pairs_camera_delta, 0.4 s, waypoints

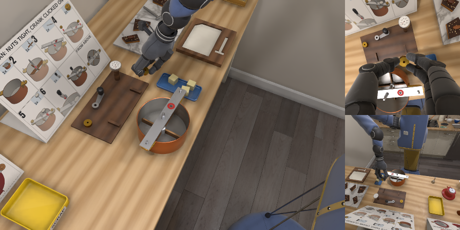R -91 -151 967, -38 41 83, 64 -52 56, 14, tips 0 -18 176, 15 18 177, -15 20 177. Camera 901, 7 -54 -84

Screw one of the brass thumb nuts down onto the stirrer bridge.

position x=+52 y=+4 z=-3 rotation rx=+5.4 ry=-4.5 rz=-28.1 grip=-14 thumb thumb_x=+0 thumb_y=+12 thumb_z=-4 index index_x=+0 index_y=-9 index_z=-3 middle middle_x=+0 middle_y=-10 middle_z=-4
